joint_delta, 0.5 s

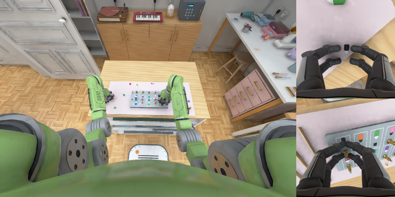R joints -7 -11 43 74 144 129 62, 482 -103 58, 4 17 -98, 14 97 17, 0, tips 18 -7 146, 18 6 145, -18 13 147, -18 -11 147. L joints 19 3 32 62 140 117 72, 506 350 6, 2 2 -100, -65 76 0, 21, tips 18 18 130, 18 -18 130, -18 -18 130, -18 18 130. Torso joints 776. Base. Camera 99 2 784, 48 1 -88, 2 -100 0

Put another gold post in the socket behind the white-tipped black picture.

R496512511468460537484500t500502499i500497499m500494498r500506497 L501504493498508489509491t500495500i500505500m500507500r500493500 B500500500
